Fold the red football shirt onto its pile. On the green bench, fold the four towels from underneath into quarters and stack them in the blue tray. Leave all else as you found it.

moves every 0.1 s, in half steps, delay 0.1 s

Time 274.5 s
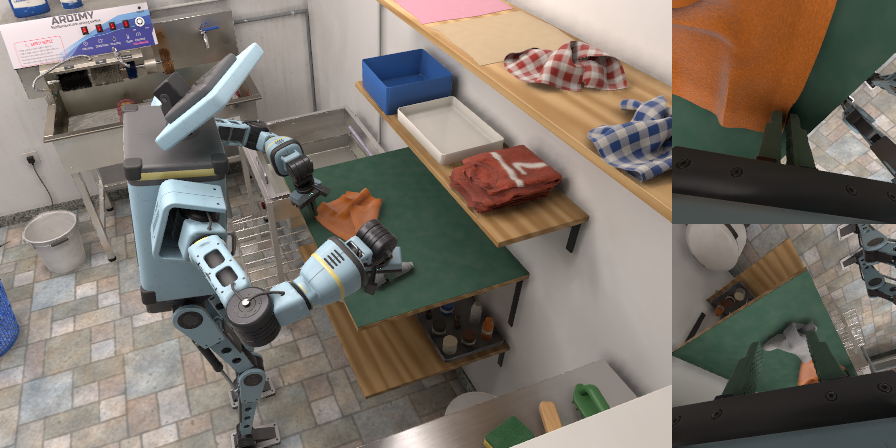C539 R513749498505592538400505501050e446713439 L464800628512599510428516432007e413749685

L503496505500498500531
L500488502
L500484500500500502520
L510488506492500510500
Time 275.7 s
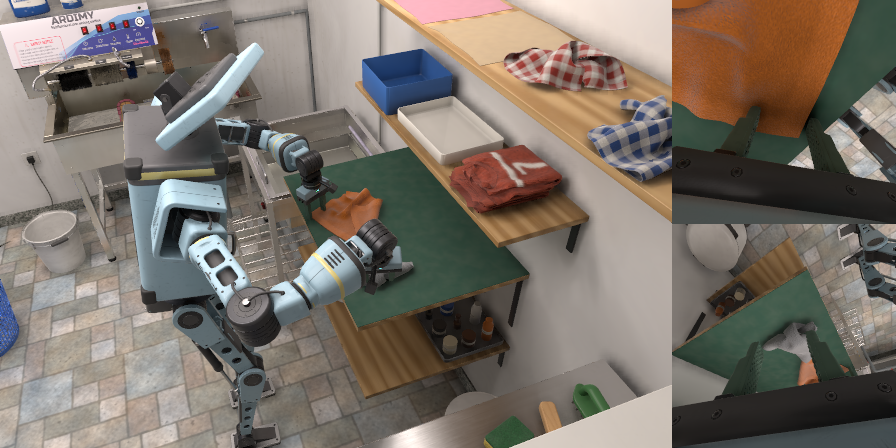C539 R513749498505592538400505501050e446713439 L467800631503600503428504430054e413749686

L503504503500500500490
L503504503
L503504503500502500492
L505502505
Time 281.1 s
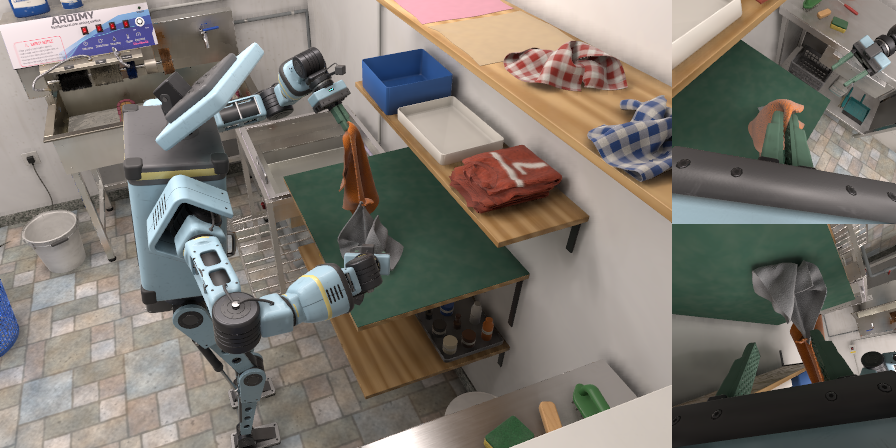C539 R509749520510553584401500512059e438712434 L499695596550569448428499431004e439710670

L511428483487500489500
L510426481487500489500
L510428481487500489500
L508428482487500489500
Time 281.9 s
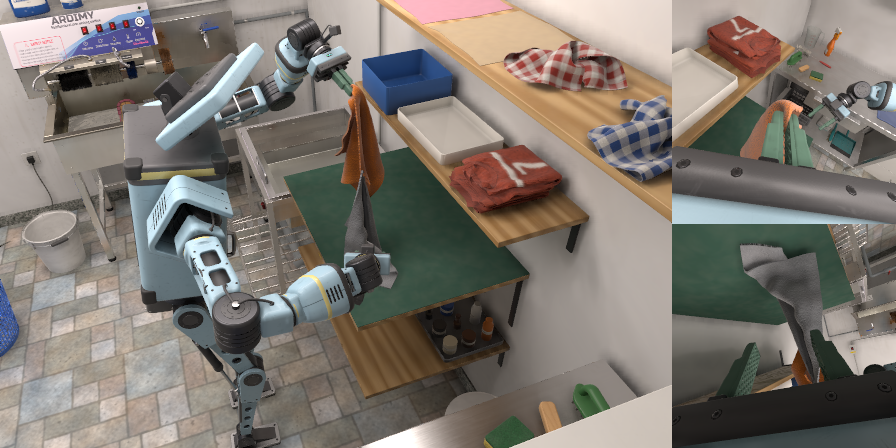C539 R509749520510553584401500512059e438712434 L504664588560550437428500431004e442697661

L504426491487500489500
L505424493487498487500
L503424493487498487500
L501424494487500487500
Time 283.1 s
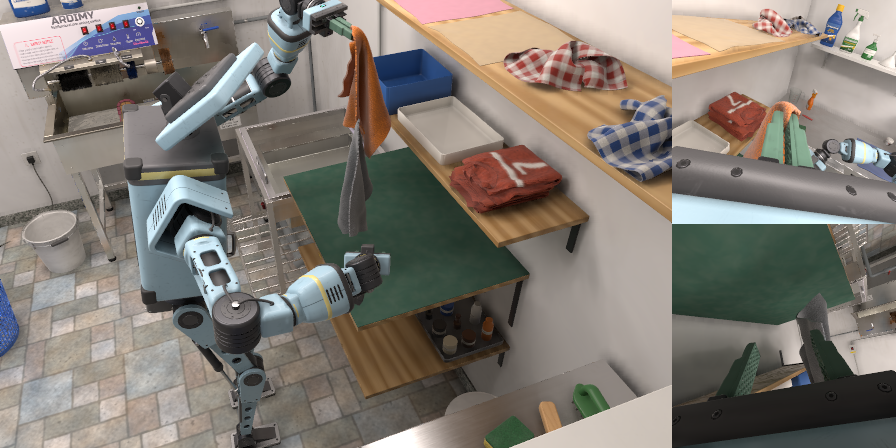C539 R509749520510553584401500512059e438712434 L505625584568521430428500431004e440680651

hold
hold
hold
hold
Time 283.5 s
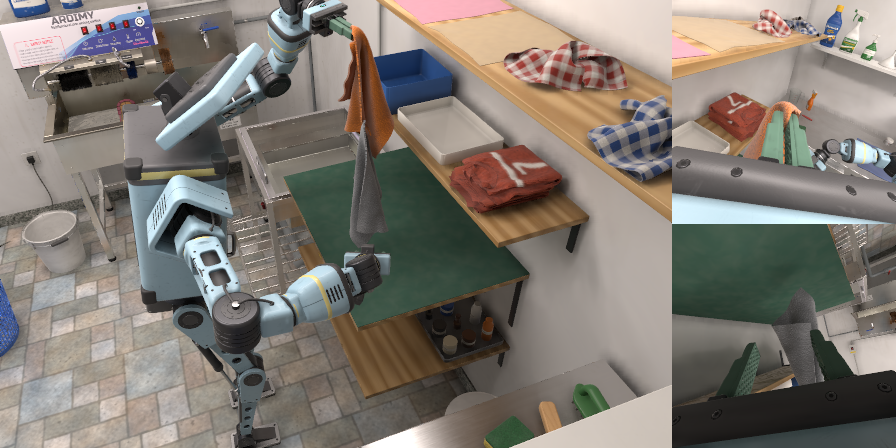C539 R509749520510553584401500512059e438712434 L505625585568521429428500431004e440680651

hold
hold
hold
hold
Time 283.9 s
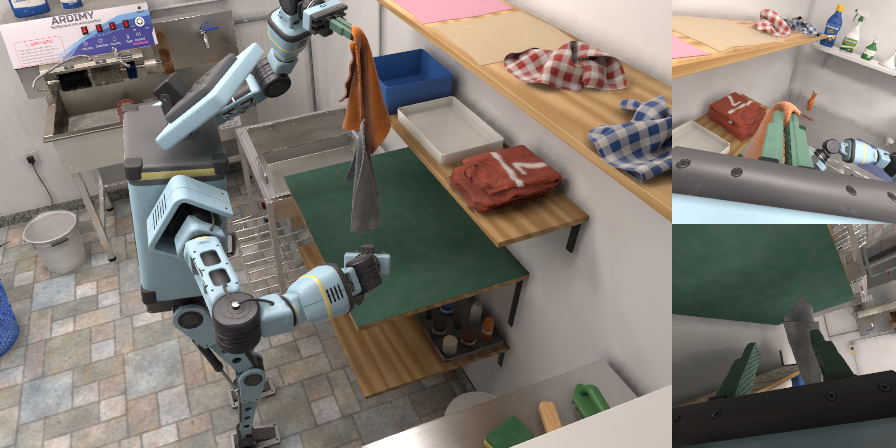C539 R509749520510553584401500512059e438712434 L505625585568521430428500431004e440680651

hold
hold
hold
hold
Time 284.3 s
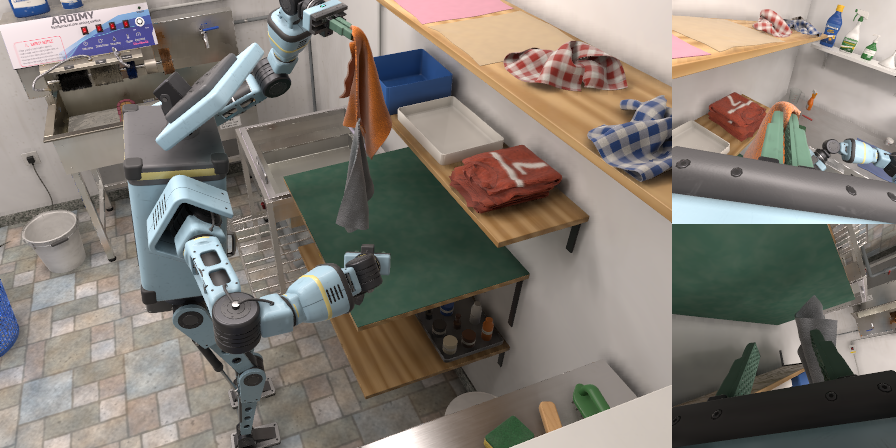C539 R509749520510553584401500512059e438712434 L505625585568521430428500431004e440680651

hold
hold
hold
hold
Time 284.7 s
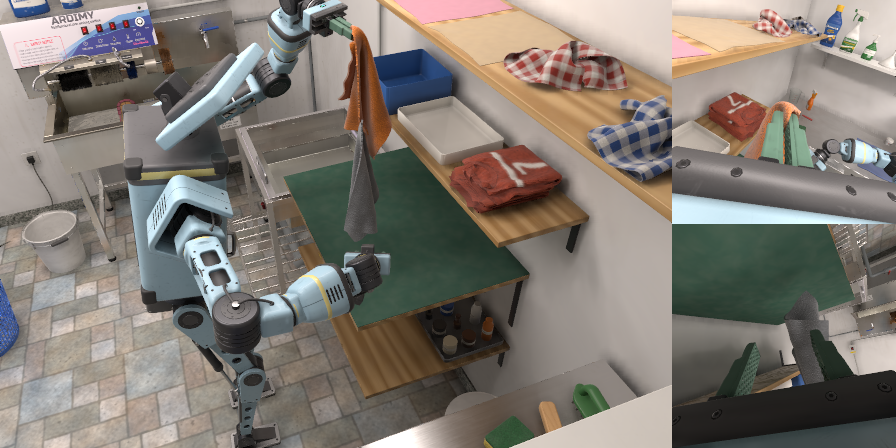C539 R509749520510553584401500512059e438712434 L505625585568521430428500431004e440680651

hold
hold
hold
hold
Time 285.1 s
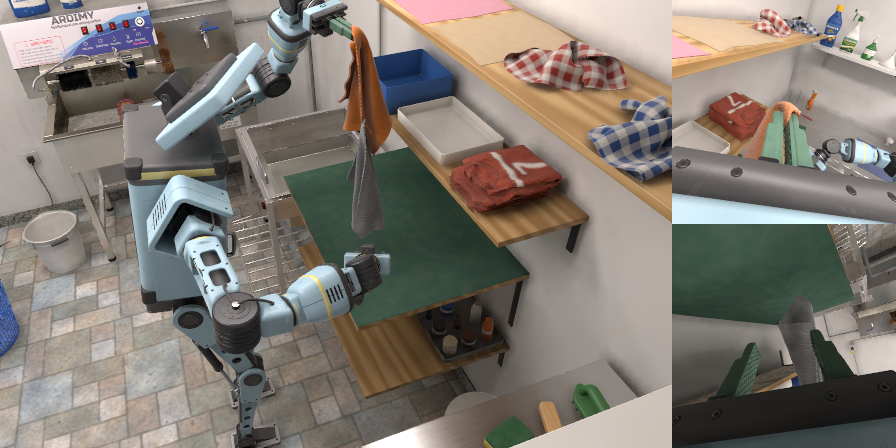C539 R509749520510553584401500512059e438712434 L505625585568521430428500431004e440680651

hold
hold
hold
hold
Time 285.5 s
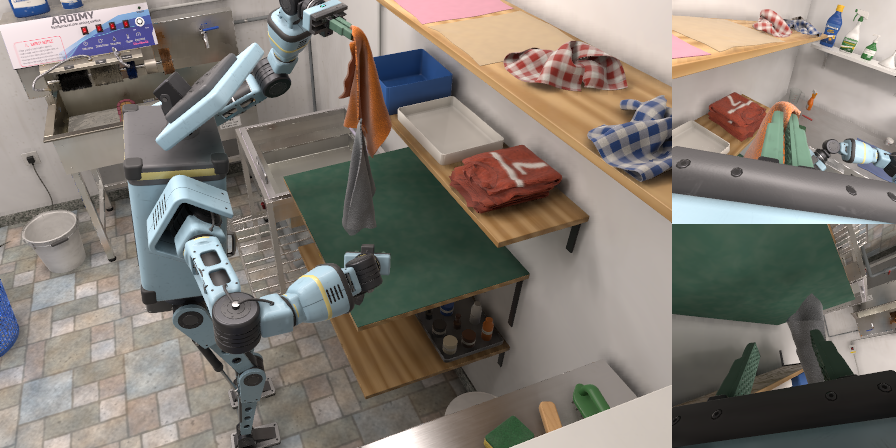C539 R509749520510553584401500512059e438712434 L505625585568521430428500431004e440680651

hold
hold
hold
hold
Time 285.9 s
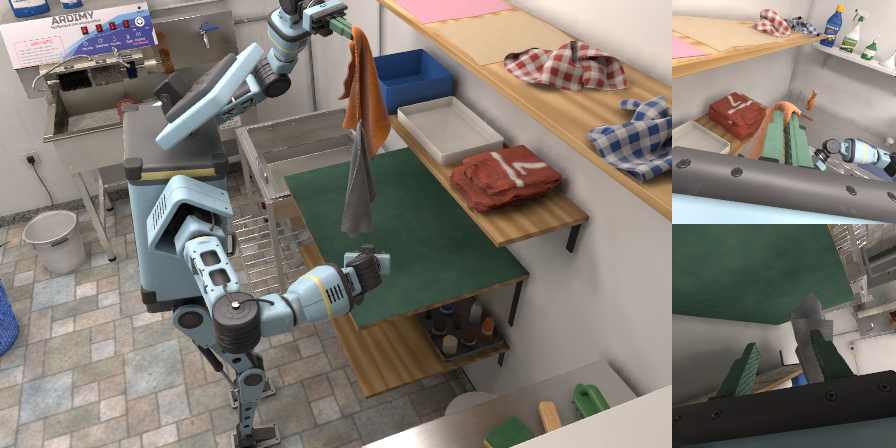C539 R509749520510553584401500512059e438712434 L505625585568521430428500431004e440680651

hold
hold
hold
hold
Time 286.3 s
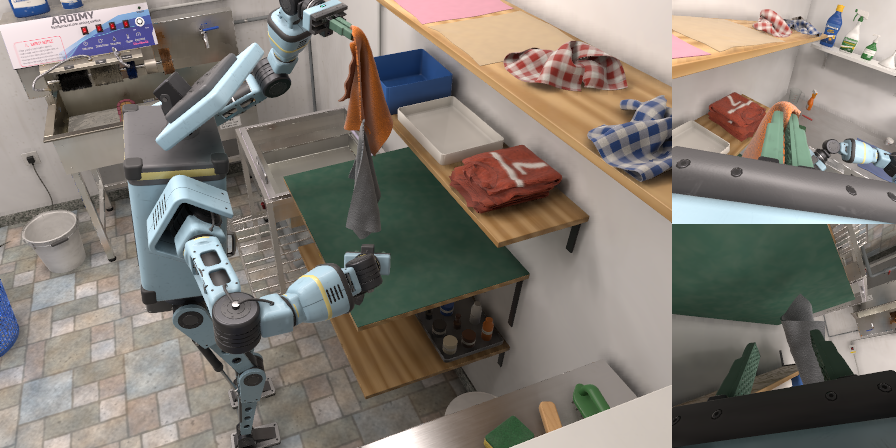C539 R509749520510553584401500512059e438712434 L505625585568521430428500431004e440680651

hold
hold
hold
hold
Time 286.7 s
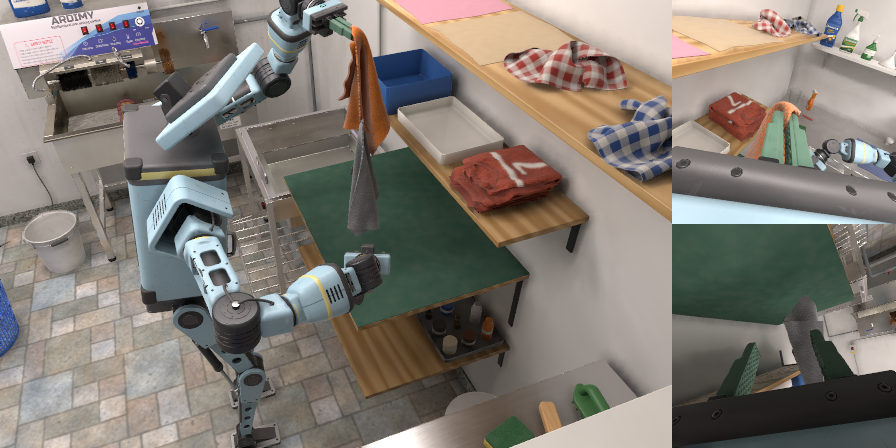C539 R509749520510553584401500512059e438712434 L505625585568521430428500431004e440680651

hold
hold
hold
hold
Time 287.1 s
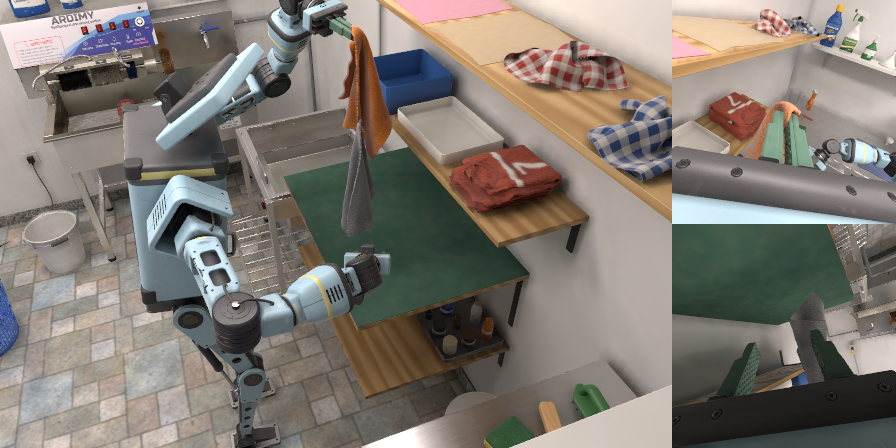C539 R509749520510553584401500512059e438712434 L505625585568521430428500431004e440680651

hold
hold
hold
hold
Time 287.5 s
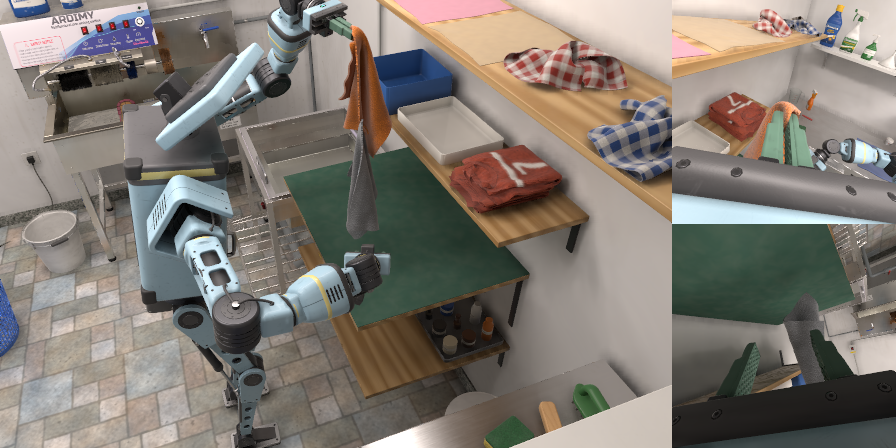C539 R509749520510553584401500512059e438712434 L505625585568521430428500431004e440680651

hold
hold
R502500502 L504500501 B498500500
R507500503 L509500502 B496500500
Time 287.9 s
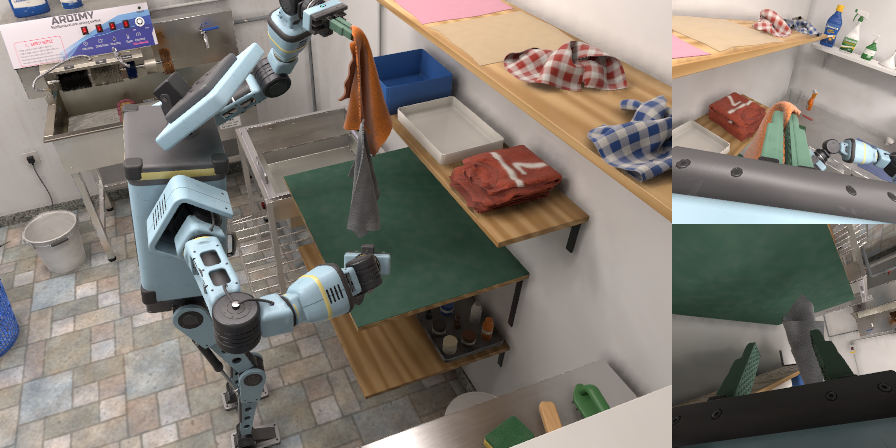C539 R509749520510553584401500512059e438712434 L505625585568521430428500431004e440680651

R511500504 L511498504 B494500500
R515498505 L513498503 B491500500
R520500506 L518500506 B489500500
R522500507 L520498508 B488500500
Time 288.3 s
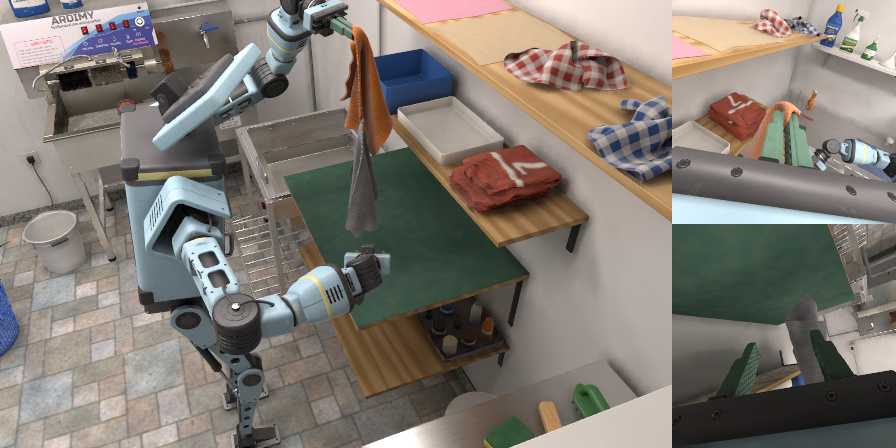C539 R509749520510553584401500512059e437714435 L506625585568521429428500431004e438679650

R525500509 L524498507 B487500500
R526500508e523504513 L528500506 B485500500
R528500508e524506515 L528500508 B484500499
R527498510 L526498508 B484500499
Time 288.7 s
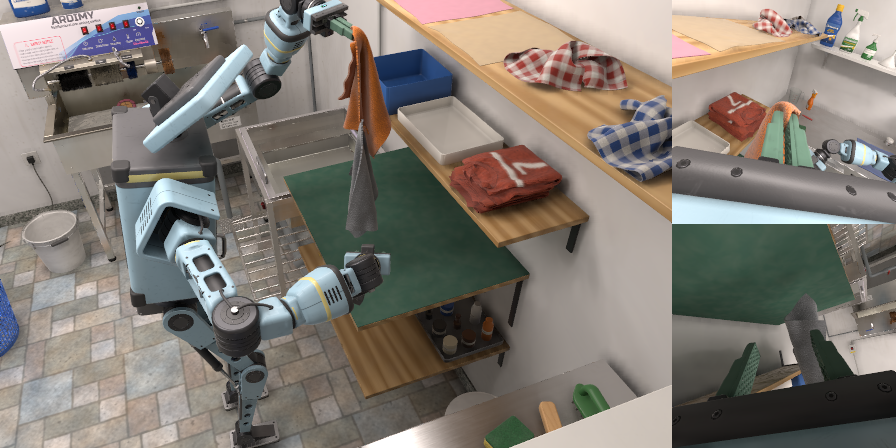C539 R509749520510553584401500512059e437716436 L506626585568521429428500431004e433678646

R527500510 L525496509 B485500500
R527502510 L531502509 B485500500
R528500508 L529500510 B486500500
R524498507 L524498507 B487500500
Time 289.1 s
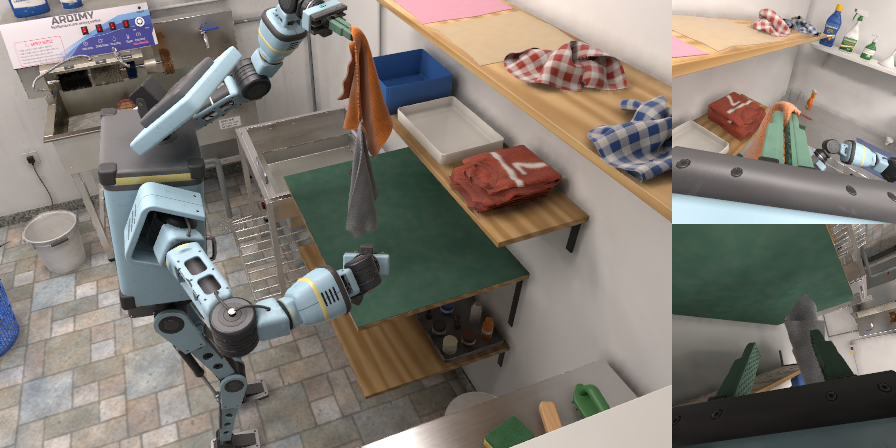C539 R508749520510553584401500512059e435719437 L505626584567521429428500431004e426676641

R520498508 L520498506 B489500500
R518500506 L518500506 B490500500
R515502505 L516500507 B492500500
R511502504 L513500505 B494500500
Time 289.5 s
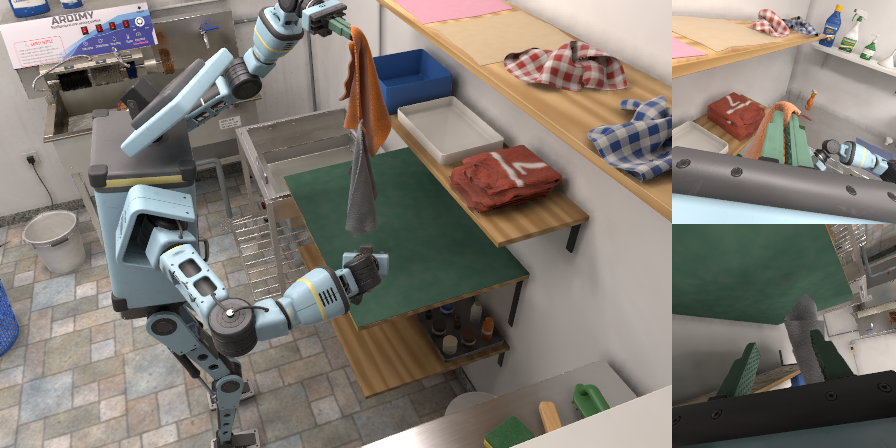C539 R508749520511553584401500513059e434721439 L505625584568521429428500431004e420673637

R507500503
hold
hold
hold
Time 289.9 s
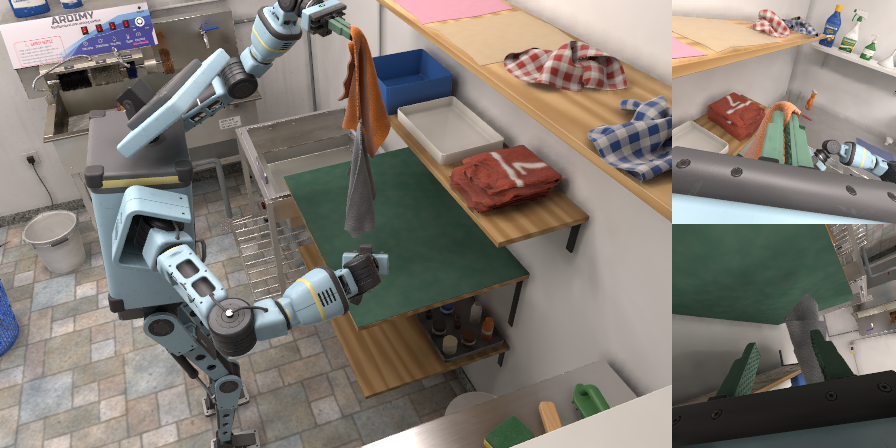C539 R508749520511553584401500513059e434722439 L505625584568521429428500431004e418672635

L500500500
hold
hold
hold
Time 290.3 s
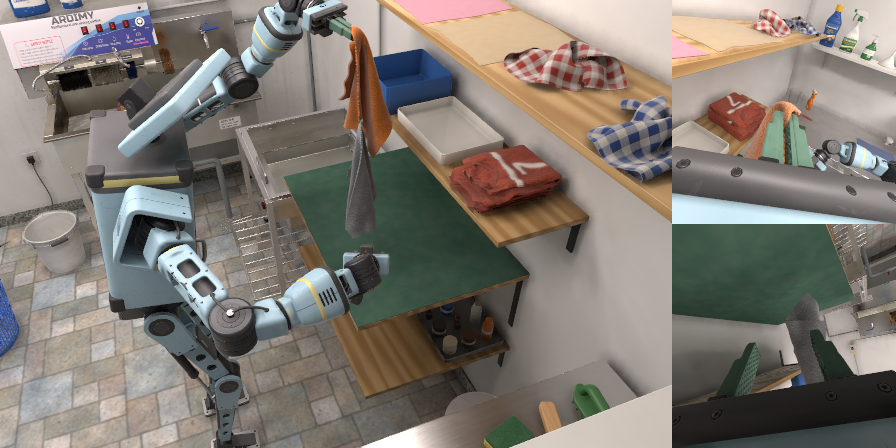C539 R508749520511553584401500513059e434722439 L505625584568521429428500431004e418672635

hold
R493502506502506500500
R485504514503514497500
R476506520505524497500
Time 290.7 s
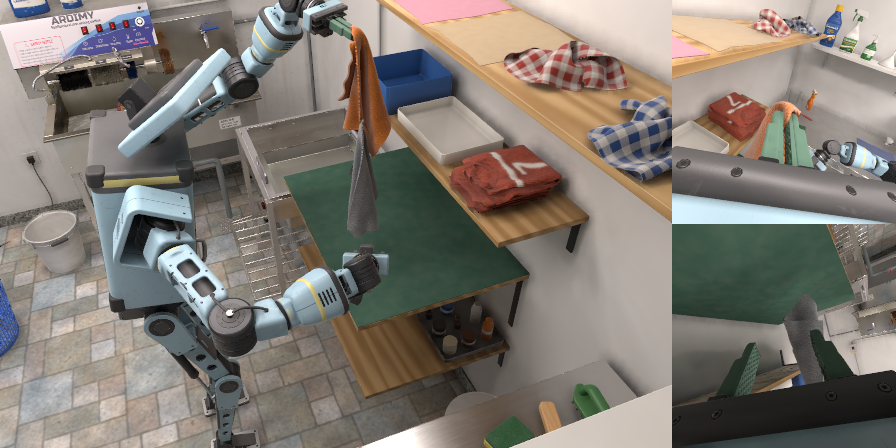C539 R508749520512552584401500514059e433721439 L505626584568521429428500431004e418672635

R471506525507530496500
R467508528507532496500
R467508528507532496497
R472506523507528496500
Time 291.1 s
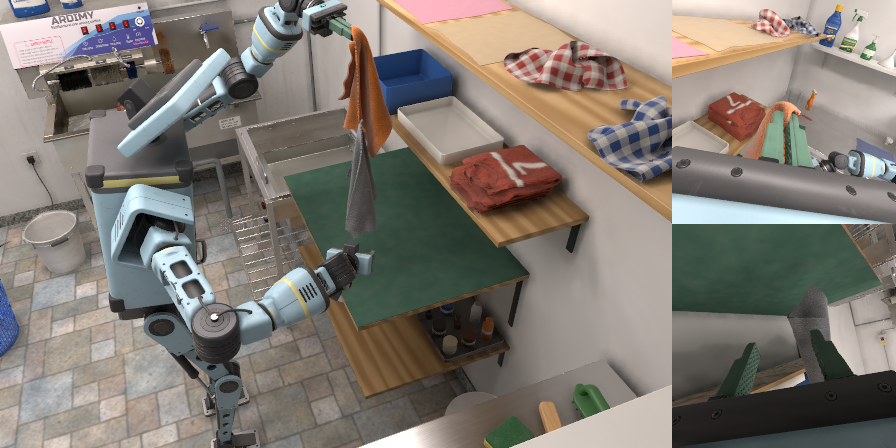C539 R502751526531548582406502534059e425718433 L505625584568521429428500431004e418672635

R479504515506522499500
R484504512504518499500
R485504514504516499500
R485504514504516499500
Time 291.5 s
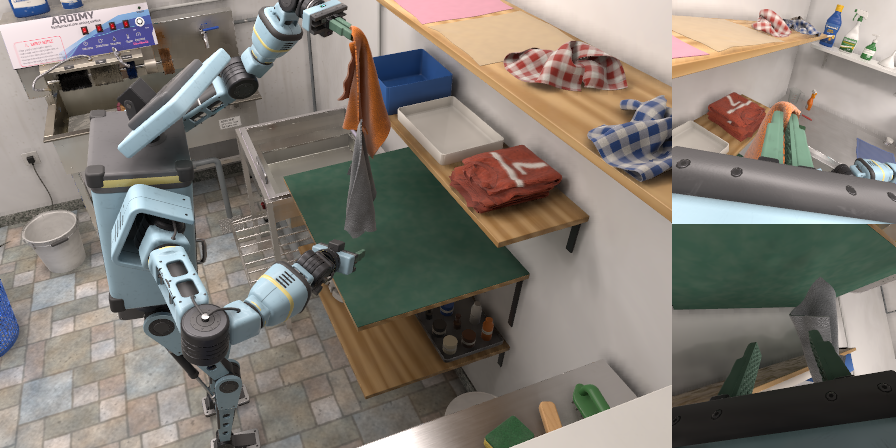C539 R497752530546544578413501550056e421716430 L505625584568521429428500431004e418672635

R486502511503516497500
R488502511503514497500
R488504511504512499500
R487504515504516499500
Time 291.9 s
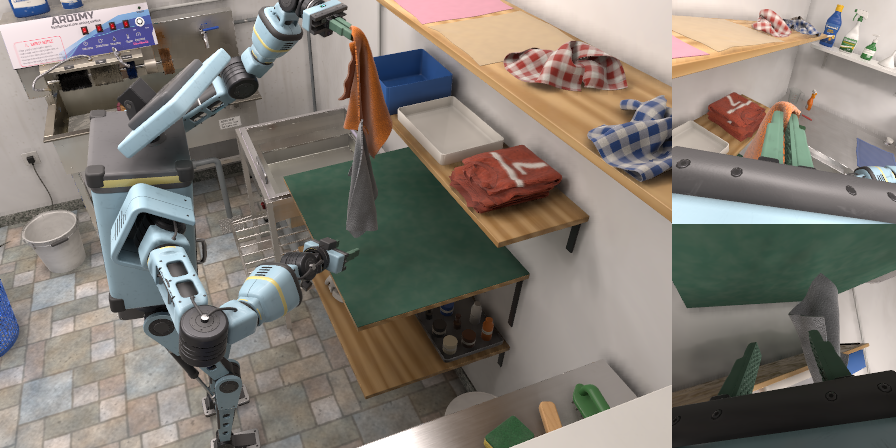C539 R493752533554541574419501559056e421717430 L505625584568521429428500431004e418672635

R486504522505520497500
R486504528507524494500
R485504532506528492500
R486502538504532491500
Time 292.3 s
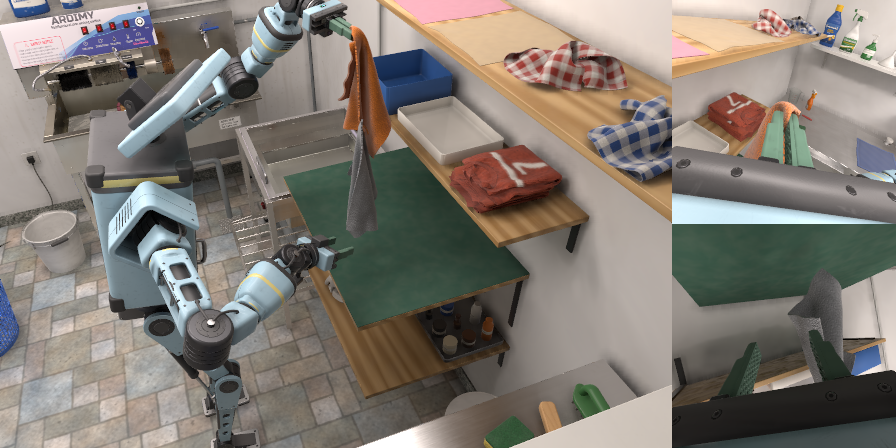C539 R490754537564537567428500569056e422722432 L505625584568521429428500431004e418672635

R487504542504534491500
R487504544506534490500
R487506544504532491500
R487506544505532493500
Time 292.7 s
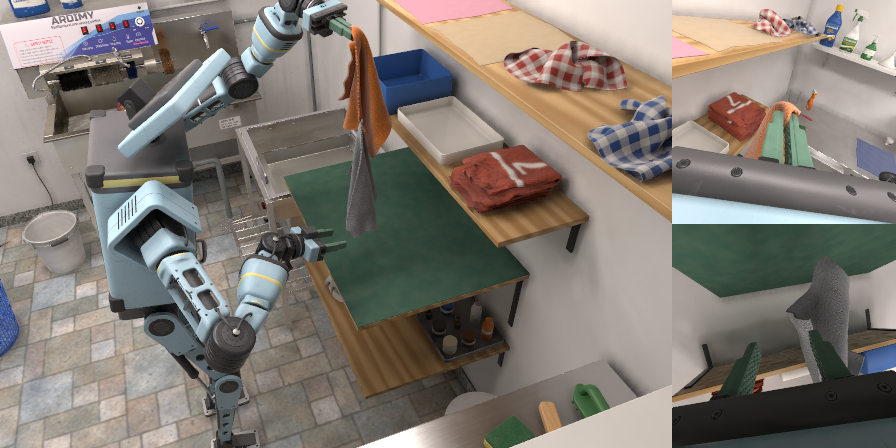C539 R487754546581530551446501584056e430740443 L505625584568521430428500431004e418672635

R485506544505534493500
R485508542505534493500
R488506536503528493500
R490504527503520493500
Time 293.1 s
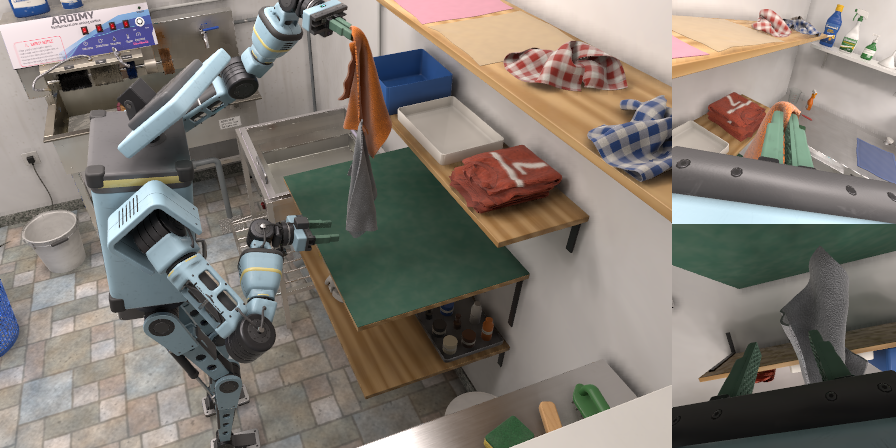C539 R484756555592524530469500595056e434761464 L505625584568521429428500431004e418672635

R493502514
R497500505500504500500
R500500500
hold
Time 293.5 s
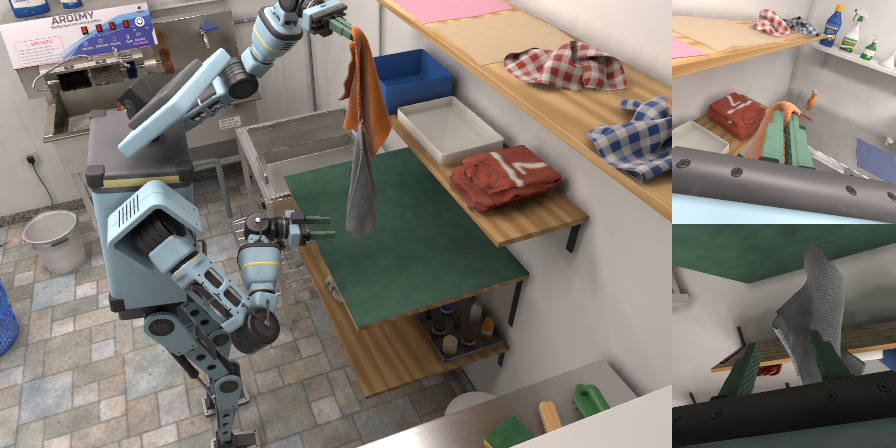C539 R483756559595521522478500598056e435767474 L505625584568521429428500431004e418672635

hold
hold
R508500500500500500497
R518500498500502500494
R531500499500504500500
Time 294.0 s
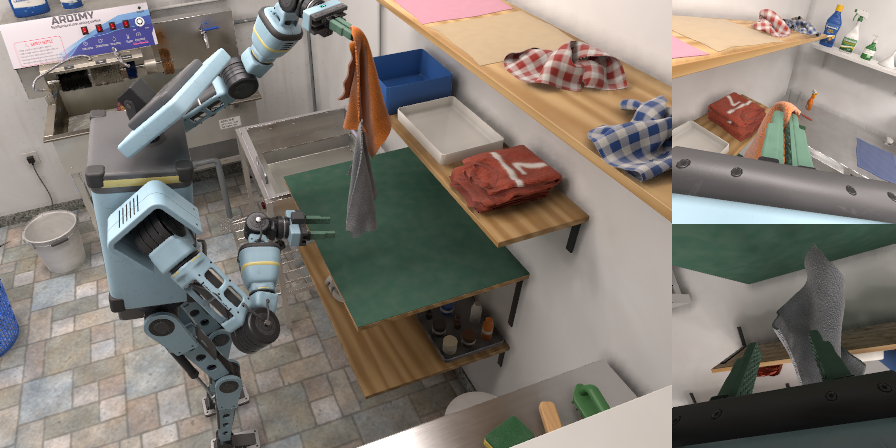C539 R483756559595521521478500598056e435767474 L505625584568521429428500431004e418672635

R537500500500506500497
R540502503
R538504504500502500500
R538504506500502500500
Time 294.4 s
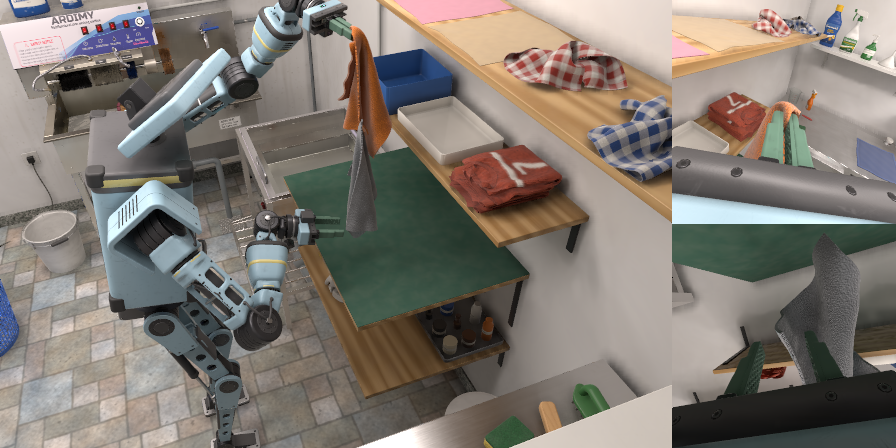C539 R491756559596521518481500598047e436766476 L505625584568521429428500431004e418672635

R538504506500502500496
R532504505
R521504503e509492504
R511502502
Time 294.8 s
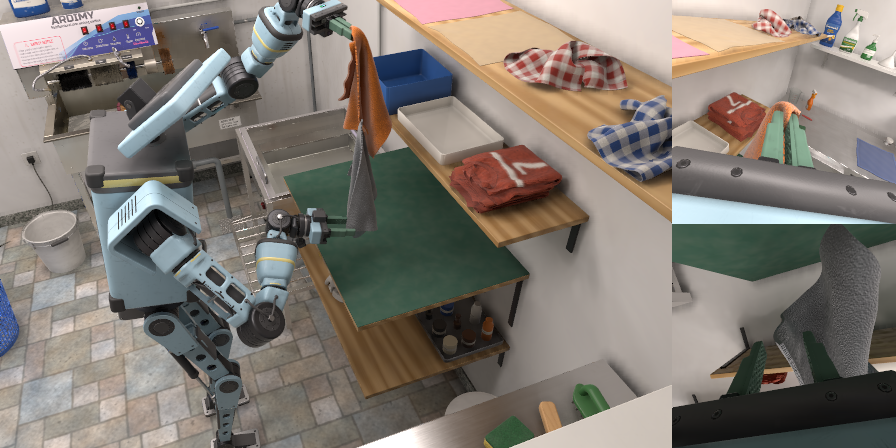C539 R499757560596521517483500599043e438765477 L505625584568521429428500431004e418672635

R502500502
hold
R500500500500500500486
R500500500
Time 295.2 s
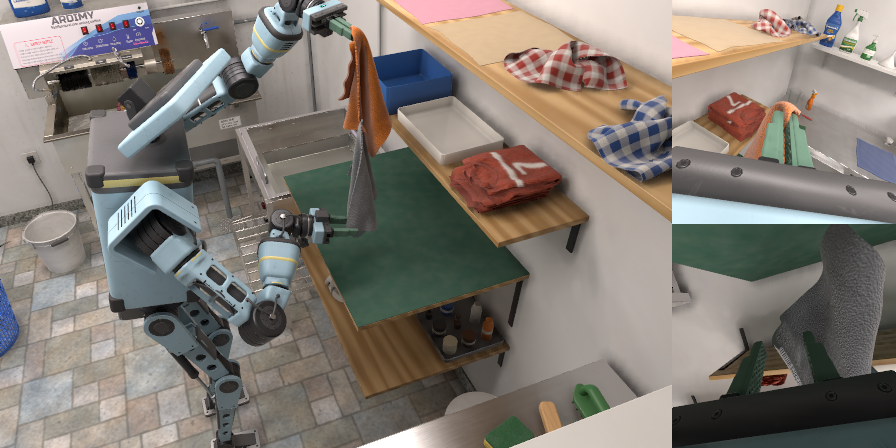C539 R500758561596521517483500598043e439764477 L505625584568521429428500431004e418672635

hold
hold
R500500500500500500486
hold
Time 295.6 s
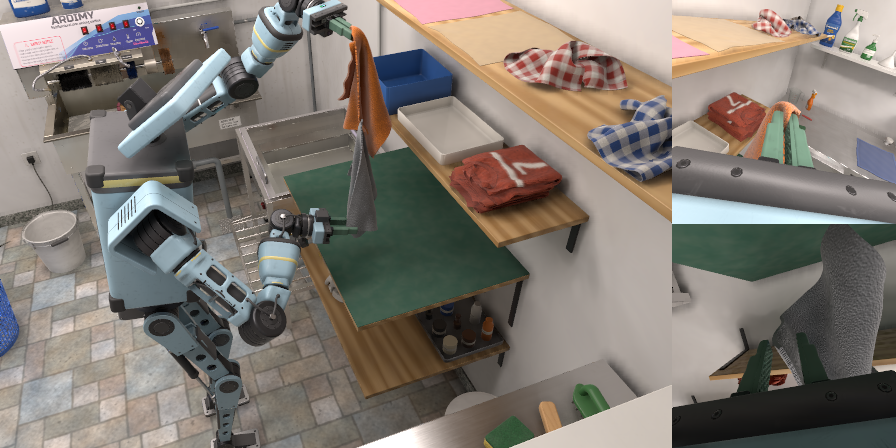C539 R500758561596521517483500599023e439764477 L505625584568521429428500431004e418672635

hold
hold
R500500500500500500492
R500500500500500500492
R500500500500500500495
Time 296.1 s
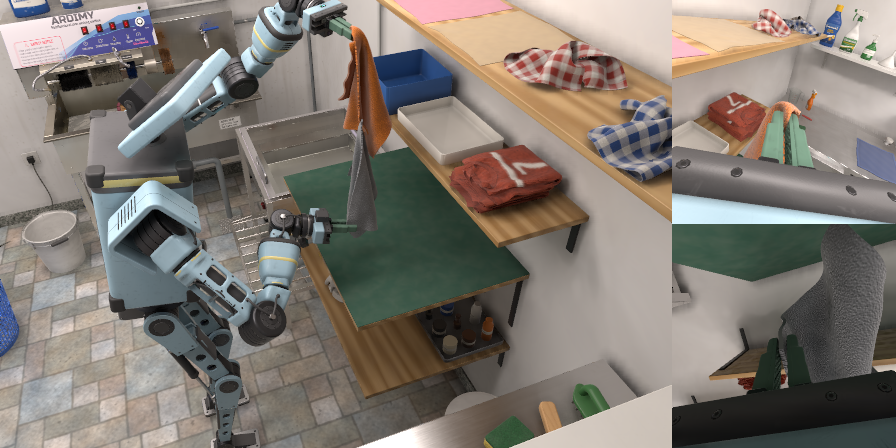C539 R500758561596521517483500599005e439764477 L505625584568521429428500431004e418672635

hold
hold
hold
hold
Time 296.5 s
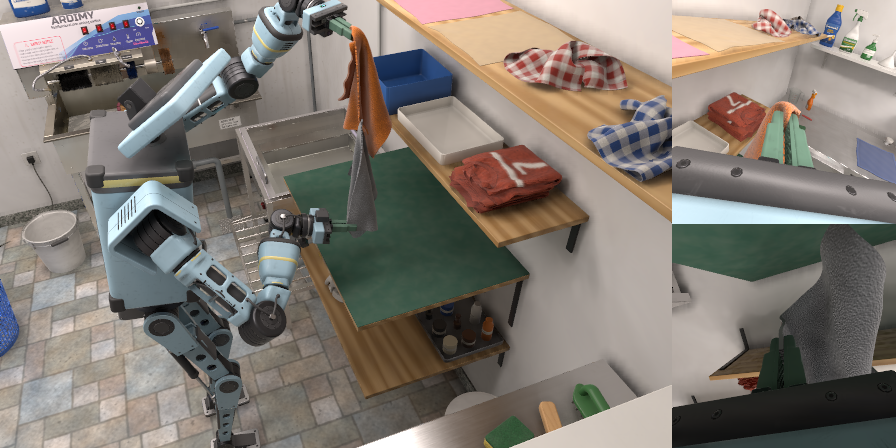C539 R500758561596521517483500599003e439764477 L505625584568521429428500431004e418672635

hold
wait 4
R502498498498496502500 L496508511500500502500
R503496495497490505500 L491518523503502503500
R504492491496482509500 L486528536505504503500
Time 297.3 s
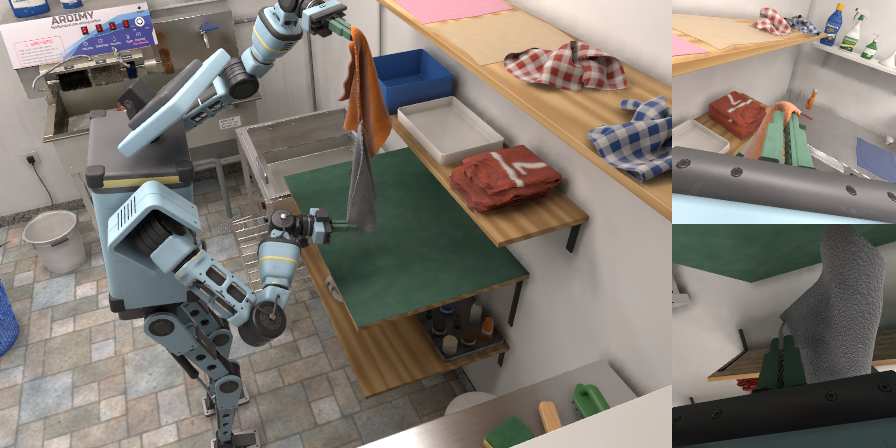C539 R500757560596522519481500598003e439764477 L504626586567522430428500431004e419672636

R504490489494476512500 L481534543505504505500
R506488488494474512500 L480540548506504507500
R506488488494476512500 L478540548506506507500
R503490487493476514500 L478540548506506507500
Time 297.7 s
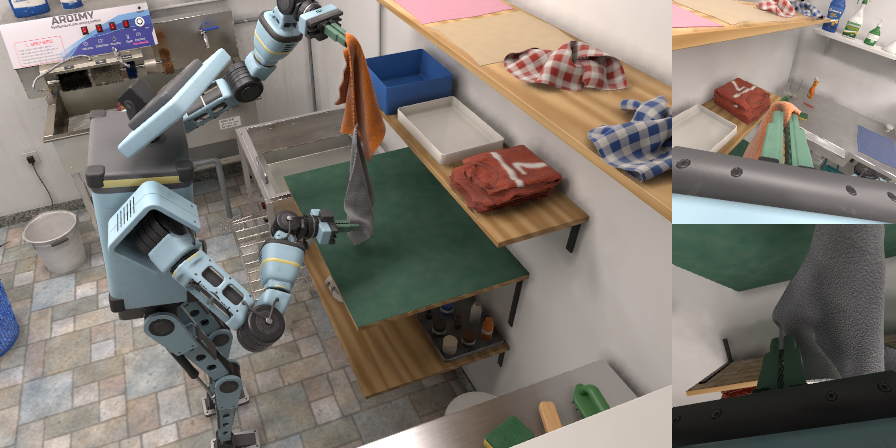C539 R501755558589531533465502594003e440757468 L501634595565528429426500433004e420679645

R503490487493474514500e505446450 L480538548507504505500
R503488487494474512500e504444452 L480538548507504505500
R503488487494474512500 L480538546506506507500
R503490487495474513500 L480538546506506507500
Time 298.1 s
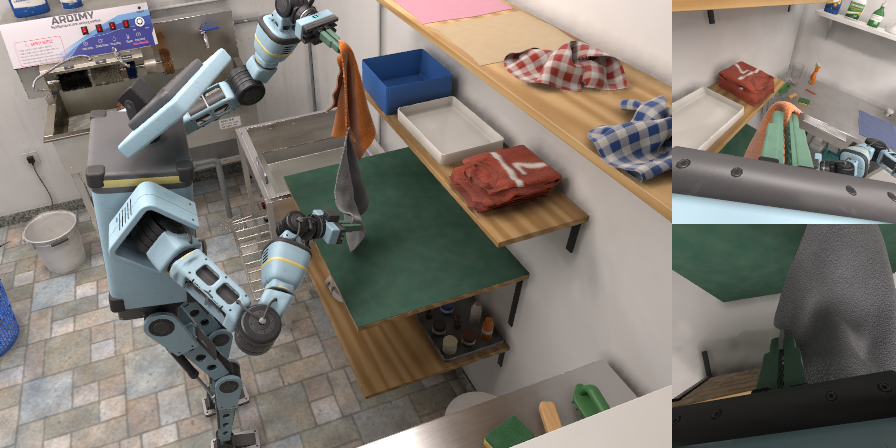C539 R502753555579540547448502585003e441746457 L496643606561534428424501435004e419687654

R503488487495474513500 L480540548508506506500
R502488489492474512500 L480540548508504506500
R502488489490476510500 L480542546508504506500
R502488489488476511500 L479544544508506506500
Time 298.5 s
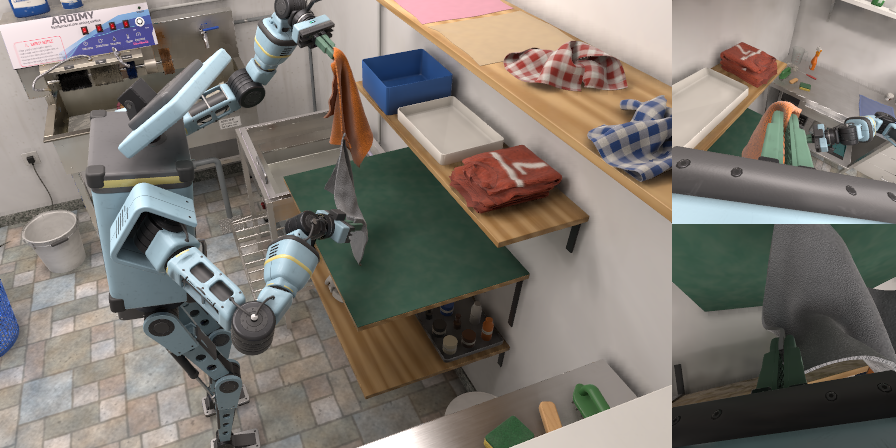C539 R502750553565550558433501574003e440736450 L492651616557540428422500438004e418692661

R502486489488476509500 L481546543510508508500
R502484491487474507500 L481548541514508509500
R500484492485474507500 L480552537514508509500
R500484490485476507500 L480552537514508509500
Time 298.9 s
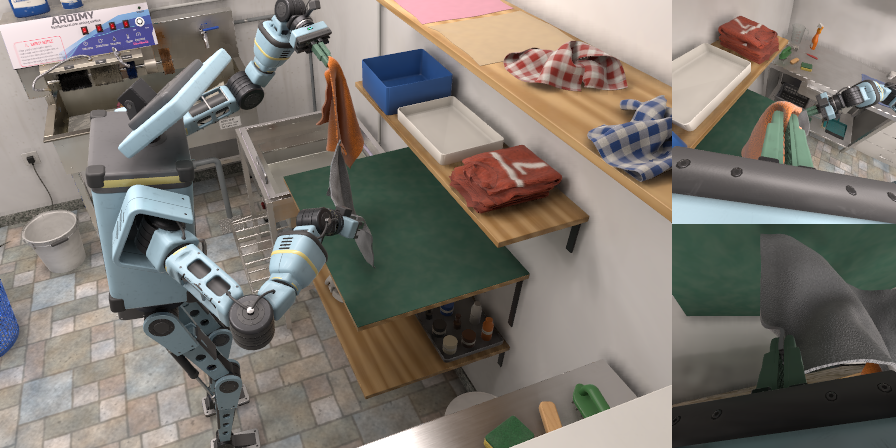C539 R503747550551559563421503561003e441729448 L487662625551549430419501442004e415697667

R500484490487476507500 L480554537514508509500
R500484492488474509500 L480552537514508509500
R500482492486474509500 L480552537514508509500e483510524
R500482490485476507500 L480550537514508509500e479506527
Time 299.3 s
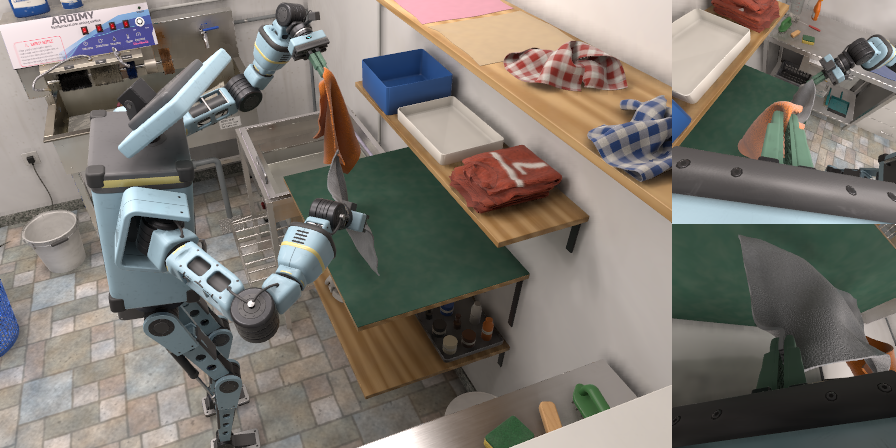C539 R503744548535568565411503545003e444724449 L483673633544560433416501446004e413701672

R500482490487476505500 L478550540514508509500e474504532
R502486489485476507500 L480554539515508511500e474504532
R502482489485476507500 L480550537514508509500e472500531
R502482489487476507500 L480550537514508509500e472500529
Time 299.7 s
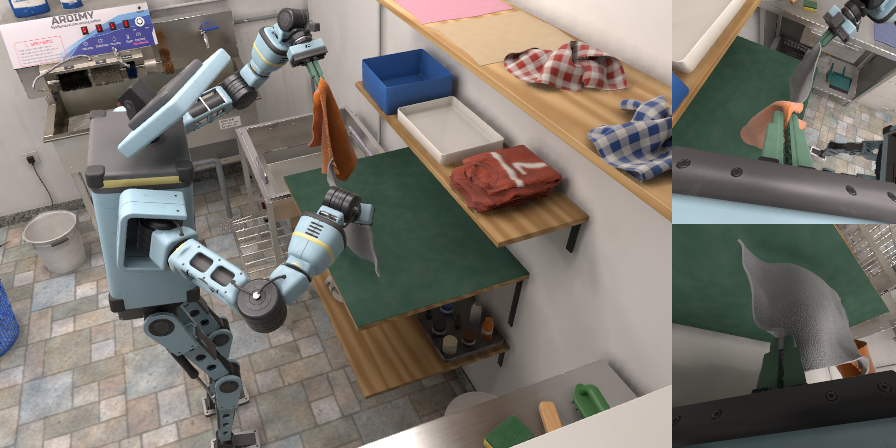C539 R504740546520576562404502528003e447721453 L479684641536569437413501451004e407703678

R500482490487476507500 L478550538514508509500e472500529
R500482490484476504500 L480554537516508509500e475502526
R500476492484476500500 L481550535518508508500e473496525
R500476492483478496500 L482548531520508506500e476498520
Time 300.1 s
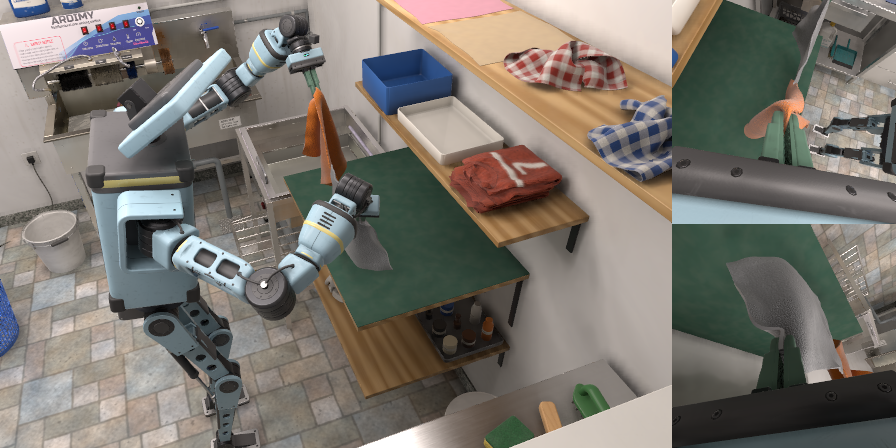C539 R504736544507583556401502511003e452718459 L474696650528578444410501456004e401703685

R501480494483478496500 L484550528522508505500e481506515
R501476494482478494500 L483550526521508503500e481504515
R503476493482478494500 L485552526523506503500e477500517
R503474495482478494500 L483552526523506503500e479502517
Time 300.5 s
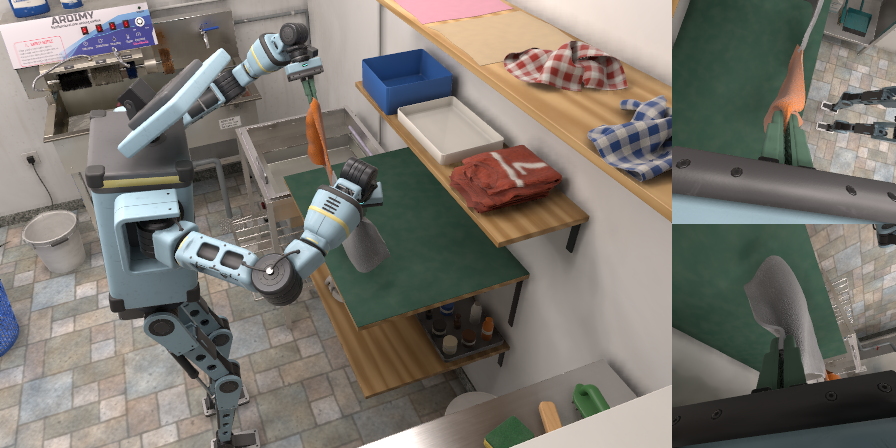C539 R504731542502589545400505494003e456713464 L471707656522587456408504461004e397703689

R501476496482478494500 L483552526524508505500
R501474494482480494500 L485548526524508505500
R503476493484480493500 L485546524521506503500e482502512
R503480495487482495500 L488538519517506502500e480496513
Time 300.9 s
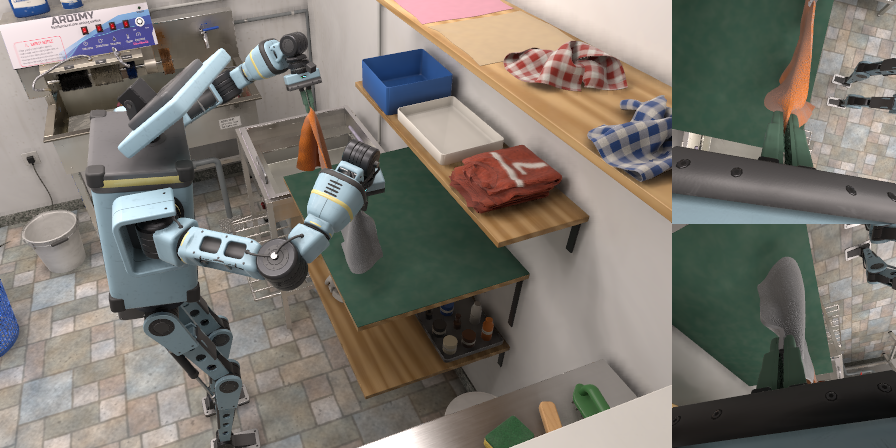C539 R505725541500594533403508478003e459708470 L467718661518594471406507467004e393705692

R502484498489486496500 L491528514513504501500e486496509
L495514507508502500500e493498504
L498504502
R500500498
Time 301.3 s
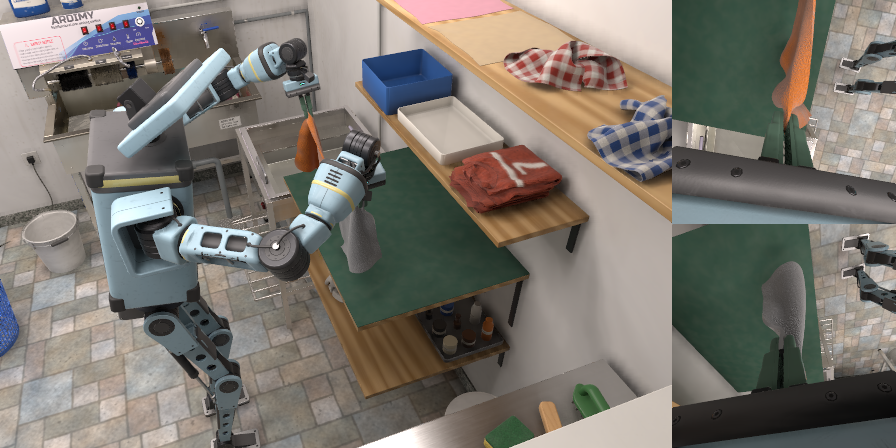C539 R505723541500596527405508470003e460704474 L466723664516596478405509470004e390704694

hold
hold
hold
hold
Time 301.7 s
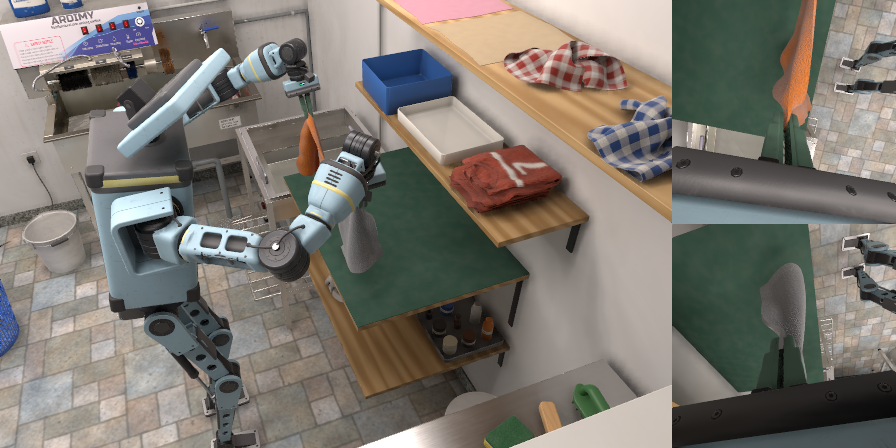C539 R505723540500596527405508470003e460704474 L466723664516596478405509470004e390704694

hold
hold
hold
hold
